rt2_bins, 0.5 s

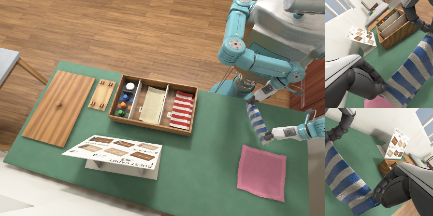R 376 75 194, 2 -1 -100, 86 -51 3, 0, tips 13 42 123, 16 56 124, 4 58 125. L 494 215 194, 1 -2 -100, -64 77 -3, 0, tips 16 -42 123, 18 -59 125, 4 -54 124. Base. Camera 934 -58 1063, -28 -25 -93, -59 80 -4

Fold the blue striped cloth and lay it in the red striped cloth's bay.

0 128 128 128 128 128 128 255 128 128 128 128 128 128 128 128 128 128 128 128 128 128 128 255 128 128 128 128 128 128 128 128 128 166 93 71
